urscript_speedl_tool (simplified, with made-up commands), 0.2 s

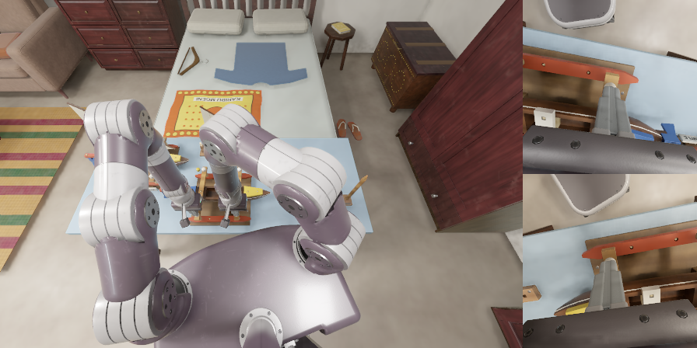R -98 788 283, 1 100 0, -100 1 0, 0. L -259 789 284, 0 100 0, -100 0 -1, 0. Base. Head -18 60. Camera 907, 0 87 50, 100 0 0

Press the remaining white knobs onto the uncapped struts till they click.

right: speedl(in_tool([0.000, 0.000, 0.000, 0.00, 0.00, 0.00]), a=5)
right: rq_move(255)
left: speedl(in_tool([0.000, 0.000, 0.000, 0.00, 0.00, 0.00]), a=5)
left: rq_move(255)
set_base([0.000, 0.000, 0.00])
set_head([0.00, 0.00])
